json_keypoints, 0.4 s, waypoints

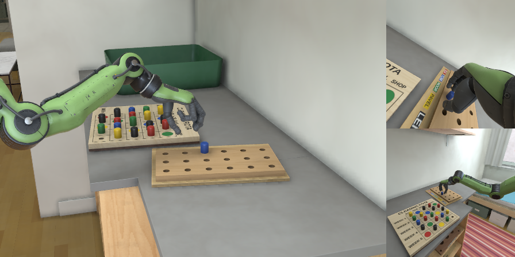R 606 -455 888, 17 -14 -98, 73 -65 22, 31, tips 15 24 124, 24 70 125, 6 70 125, -10 41 66. Base. Camera -211 -1211 1299, 70 63 -35, 66 -75 -1
{"arm": {"points": [585.9, -437.4, 1004.6, 586.9, -438.1, 881.9, 624.5, -471.3, 893.2], "thumb": [15.3, 23.6, 123.9], "index": [24.0, 69.8, 125.3], "middle": [5.8, 70.1, 124.9], "ring": [-9.7, 40.6, 65.8]}, "base": [0.0, 0.0, 0.000]}

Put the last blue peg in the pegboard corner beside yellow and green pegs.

{"arm": {"points": [599.3, -482.7, 994.5, 600.8, -483.6, 871.7, 636.6, -518.8, 883.2], "thumb": [15.4, 23.5, 123.9], "middle": [5.7, 70.2, 124.8], "ring": [-9.7, 40.5, 65.8]}}
